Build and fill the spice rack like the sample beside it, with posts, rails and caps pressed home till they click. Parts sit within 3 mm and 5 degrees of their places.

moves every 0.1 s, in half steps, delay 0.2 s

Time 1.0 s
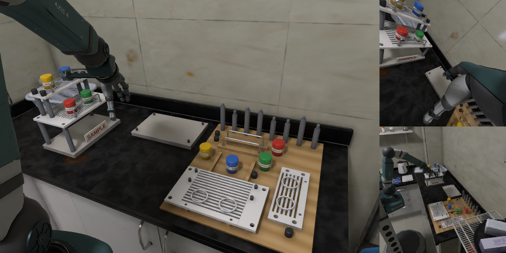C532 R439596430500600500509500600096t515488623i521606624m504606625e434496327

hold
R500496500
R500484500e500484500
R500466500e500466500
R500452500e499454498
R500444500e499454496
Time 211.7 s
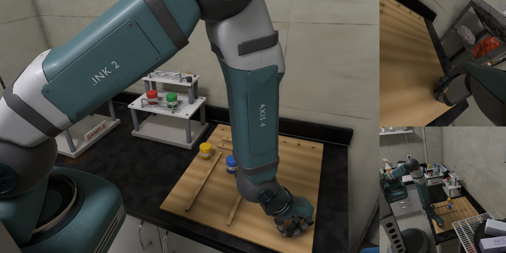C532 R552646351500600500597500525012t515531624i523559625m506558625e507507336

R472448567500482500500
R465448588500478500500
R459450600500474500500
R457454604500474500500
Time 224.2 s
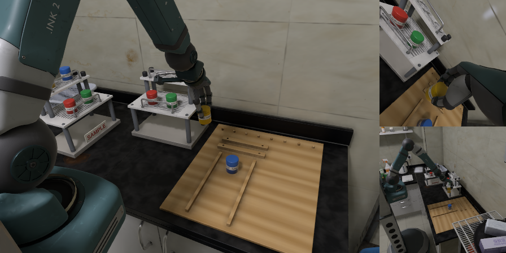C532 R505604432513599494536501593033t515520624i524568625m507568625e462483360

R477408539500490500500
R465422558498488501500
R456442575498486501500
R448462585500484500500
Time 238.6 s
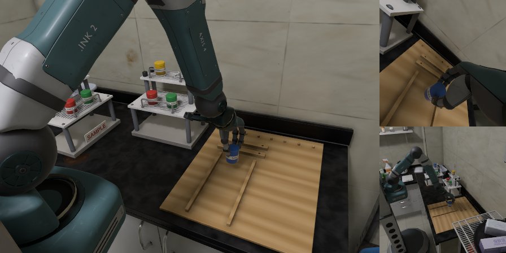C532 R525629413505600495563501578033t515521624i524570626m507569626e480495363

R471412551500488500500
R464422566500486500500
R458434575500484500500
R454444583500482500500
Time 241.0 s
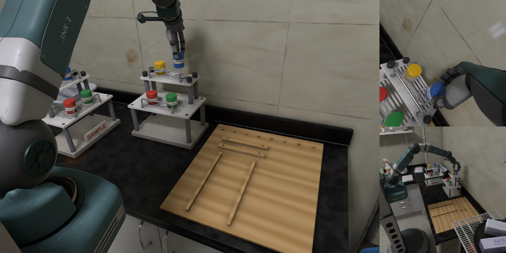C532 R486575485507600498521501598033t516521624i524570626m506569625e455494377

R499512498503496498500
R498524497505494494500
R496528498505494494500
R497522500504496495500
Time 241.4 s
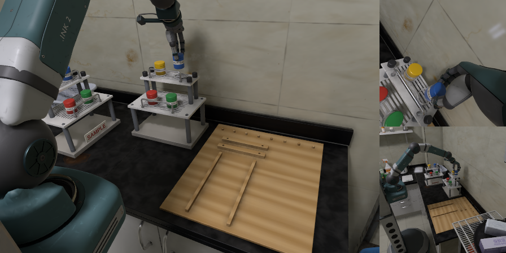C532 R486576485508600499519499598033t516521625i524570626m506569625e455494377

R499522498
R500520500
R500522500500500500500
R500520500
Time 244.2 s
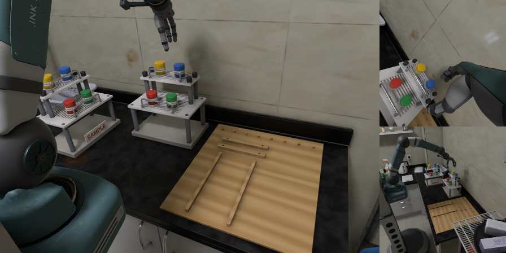C532 R480560468511599502516497599075t515502624i524592626m507592625e449479358

hold
hold
hold
hold
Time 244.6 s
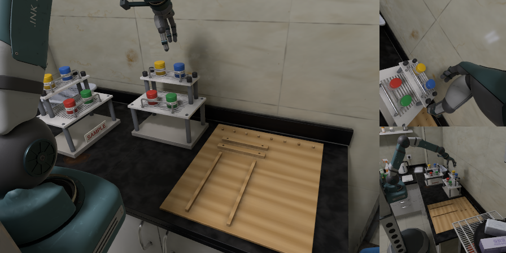C532 R480560468511599501516497599075t515502624i524592626m507592625e449479358

hold
hold
hold
hold
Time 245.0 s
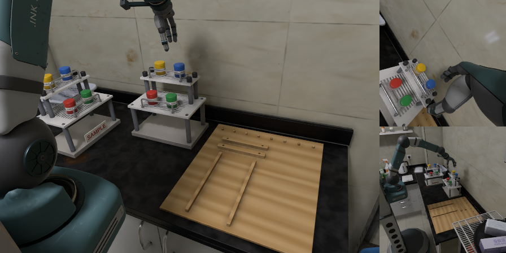C532 R480560468511599501516497599075t515502624i524592626m507592625e449479358

done
